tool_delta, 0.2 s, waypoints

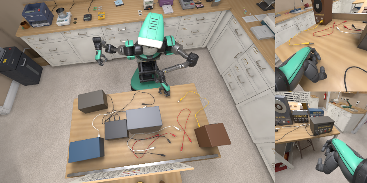R -368 955 758, 42 87 -24, -49 0 -87, 14, tips 17 26 107, 17 67 108, 6 44 74, -10 41 66, -21 39 59. L 184 1087 467, -25 88 -39, -87 -2 50, 15, tips 17 -26 106, 17 -68 108, 6 -44 74, -10 -41 65, -22 -39 59. Base. Camera 1110, -5 90 43, 100 5 0

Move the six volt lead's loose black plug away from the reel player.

R500500500500500500501i500500500m500500500r500500500l500500500 L520514508492500516499t500500501i500500500m500500500r500501500l500500500 B500500500
